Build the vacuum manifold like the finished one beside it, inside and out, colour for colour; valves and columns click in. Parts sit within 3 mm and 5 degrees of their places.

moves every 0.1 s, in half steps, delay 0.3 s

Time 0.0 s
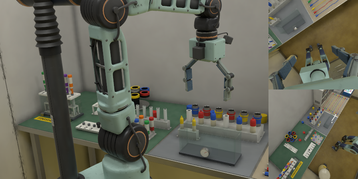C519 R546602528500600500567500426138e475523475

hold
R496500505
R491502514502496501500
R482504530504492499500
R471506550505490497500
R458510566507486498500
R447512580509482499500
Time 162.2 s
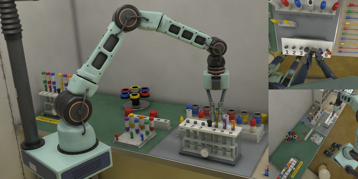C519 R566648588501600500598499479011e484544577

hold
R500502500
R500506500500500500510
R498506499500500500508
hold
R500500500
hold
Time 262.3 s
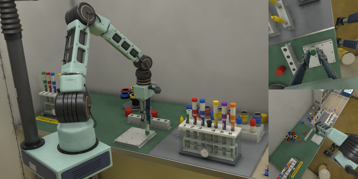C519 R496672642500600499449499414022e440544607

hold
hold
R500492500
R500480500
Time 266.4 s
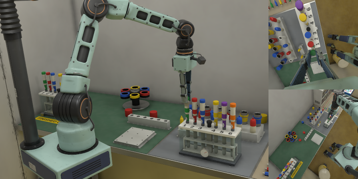C519 R539632606501600501447501415019e457535588

R497544501
hold
R497536501
hold
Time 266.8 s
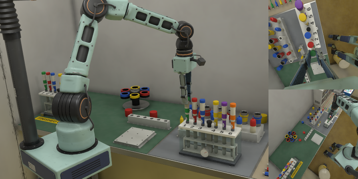C519 R539633606502600501447502415020e457535590

hold
R499522502
R497512501
R497502501
R497494501
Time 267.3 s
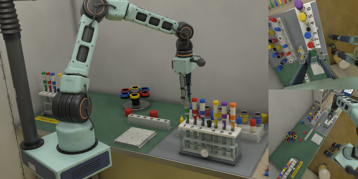C519 R539634606502600501447502415019e457536590

R497492501
hold
R500496500
hold
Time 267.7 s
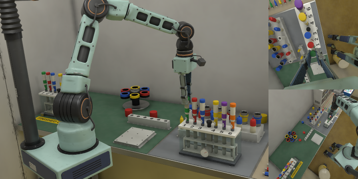C519 R539633606501600500447501415019e456535589

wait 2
R500502500
R500506500500500500513
R500506500
hold
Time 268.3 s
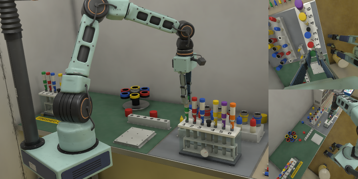C519 R539633606500600501447501415019e456535589

hold
hold
hold
R500490500
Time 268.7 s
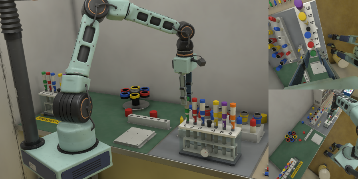C519 R539634606500600501447501415032e457535590

R500476500
R498456499
R499438497500500500538
R496426486
R490426472
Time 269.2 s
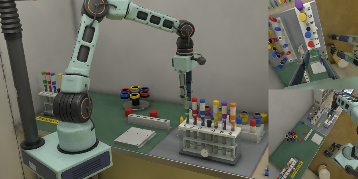C519 R539631606500600500447501415032e456535589

R483438450
R475452433
R475466429
R479476436
